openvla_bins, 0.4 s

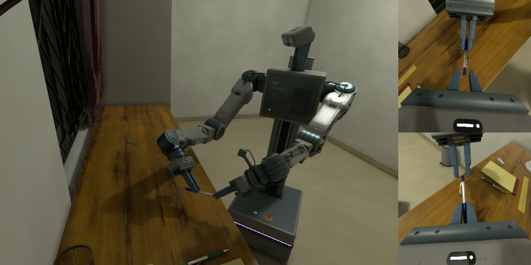R -13 202 814, 51 81 -28, -47 -1 -88, 9. L 71 211 770, -77 50 40, 47 1 88, 19. Camera 1338, 6 -91 -40

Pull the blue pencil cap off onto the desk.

128 128 128 128 128 128 0 126 128 129 128 128 128 1
